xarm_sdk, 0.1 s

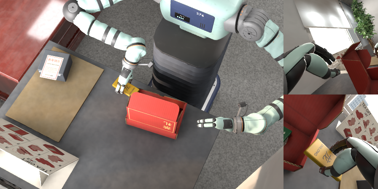R 412 -144 911, 1 0 -100, 99 -15 1, 45, tips 12 12 104, 17 69 105, 3 70 105. L 460 216 1021, 19 -79 -58, -55 40 -73, 22, tips 13 -22 105, 18 -56 106, 4 -57 105. Base. Camera 1030 250 2420, -37 -19 -91, -45 89 0
right.set_servo_cartesian([412.5, -143.6, 910.5, 179.7, -0.1, 81.5])
right.set_gripper_position(469)
right.move_thumb(12.3, 12.5, 104.1)
right.move_index(17.2, 68.9, 105.2)
right.move_middle(3.3, 70.3, 104.5)
left.set_servo_cartesian([460.3, 216.1, 1021.1, -128.4, -21.2, -150.5])
left.set_gripper_position(230)
left.move_thumb(12.8, -22.1, 104.7)
left.move_index(17.7, -56.3, 105.5)
left.move_middle(3.6, -56.8, 105.3)
base.move(0.0, 0.0, 0.0)

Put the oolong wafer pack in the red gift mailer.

right.set_servo_cartesian([396.9, -92.5, 912.9, 180.2, 0.2, 82.3])
right.set_gripper_position(313)
right.move_thumb(14.7, 36.2, 98.4)
right.move_index(16.7, 48.5, 101.4)
right.move_middle(3.4, 64.7, 103.8)
left.set_servo_cartesian([460.2, 216.4, 1021.1, -128.4, -21.2, -150.5])
left.set_gripper_position(229)
left.move_thumb(12.8, -22.2, 104.7)
left.move_middle(3.7, -57.1, 105.7)
base.move(0.2, 0.0, 0.0)
